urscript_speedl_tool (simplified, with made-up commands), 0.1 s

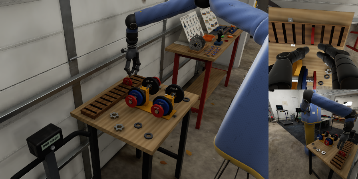R -10 697 1430, 1 100 -1, 56 1 83, 25, tips 0 -24 176, 15 23 178, -15 23 178. Base. Camera 831, 0 50 86, 100 -1 0

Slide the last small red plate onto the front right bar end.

speedl(in_tool([0.063, -0.006, 0.050, 0.00, 0.00, 0.00]), a=5)
rq_move(214)
set_thumb([0.000, 0.000, 0.000])
set_index([0.000, 0.000, 0.000])
set_middle([0.000, 0.000, 0.000])
set_base([0.000, 0.000, 0.00])
